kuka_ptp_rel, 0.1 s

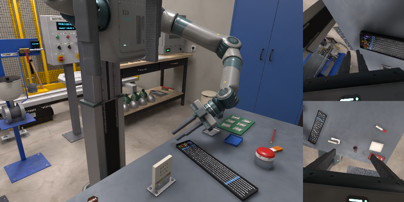R joints -24 126 20 100 122 -77 20, 531 -492 435, 0 0 -100, 0 -100 0, 128. L joints 72 18 -112 86 -49 53 -59, 415 -67 52, -59 -49 -64, 81 -35 -47, 21. Torso joints 862. Camera 753 -735 490, -54 76 -36, 81 58 2

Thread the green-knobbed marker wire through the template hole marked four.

L: PTP_REL {A1 -0.30, A2 -0.11, A3 0.03, A4 -0.40, A5 -0.07, A6 0.06, A7 -0.26}
